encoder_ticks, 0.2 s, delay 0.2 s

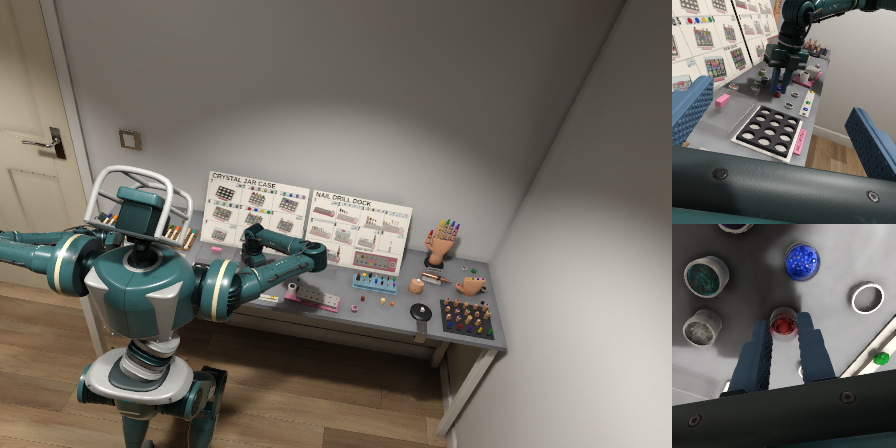R joints 91 51 -109 108 -96 73 -72, 429 -229 27, 0 0 -100, -77 -64 0, 22. L joints 47 85 -76 126 10 37 54, 352 154 187, 25 -97 0, -97 -25 1, 110. Torso joints 334. Base. Camera -845 -467 1369, 78 -3 -63, 9 -98 16
3086,2631,807,3282,961,2874,1228,22,2581,3014,1183,3480,2164,2467,2661,110,334,0,0,2048

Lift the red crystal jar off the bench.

3096,2635,813,3288,971,2885,1227,0,2582,3004,1184,3483,2162,2454,2663,70,334,0,0,2048
